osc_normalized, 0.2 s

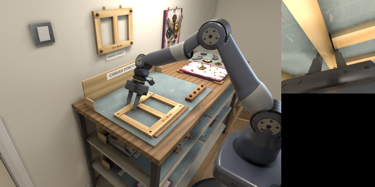R 599 164 30, 0 44 -90, -100 -1 0, 34. Base. Camera 80 702 535, 56 -66 -50, -76 -65 1

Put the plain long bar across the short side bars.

[-0.021, 0.000, 0.005, 0.000, 0.000, 0.000, 0.56, 0.000, 0.000, 0.000]
